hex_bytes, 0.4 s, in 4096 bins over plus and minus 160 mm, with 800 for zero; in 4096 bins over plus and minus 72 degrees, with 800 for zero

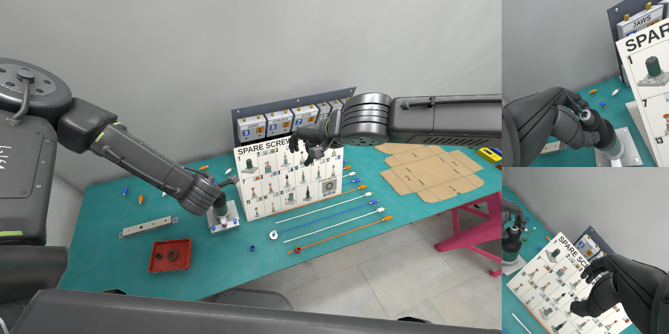R 131 368 324, 0 100 0, -44 0 90, 40, tips 12 13 105, 20 66 105, 5 65 105, -8 34 56, -18 33 50. L -117 508 303, 20 97 14, 57 0 -82, 30, tips 13 -17 104, 21 -61 105, 4 -58 105, -8 -36 47, -18 -35 43. Base. Head 4 52. Camera 699, 0 79 61, 100 0 0

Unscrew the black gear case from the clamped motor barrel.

7FB7FE80180080080081780080080080080080080080080080080080080080080080E800802722806B3B8C47DE87E80F8147A880D8067C280B800800800800800800800800800800800
